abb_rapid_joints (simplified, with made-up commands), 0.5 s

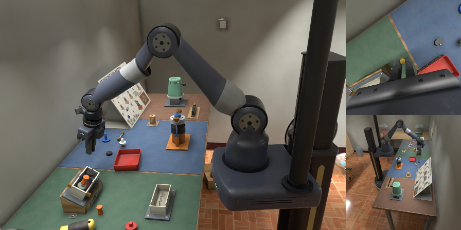R joints 11 52 70 -4 44 15, 640 -120 107, 23 -9 -97, -39 -92 0, 13. Torso joints 523. Base. Camera 309 860 668, 0 -92 -40, -100 2 -5
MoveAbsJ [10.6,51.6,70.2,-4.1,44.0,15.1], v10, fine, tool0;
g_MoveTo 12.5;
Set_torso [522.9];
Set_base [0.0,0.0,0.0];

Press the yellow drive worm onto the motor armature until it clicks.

MoveAbsJ [19.9,38.4,88.5,-5.3,39.3,17.1], v300, fine, tool0;
g_MoveTo 0.0;
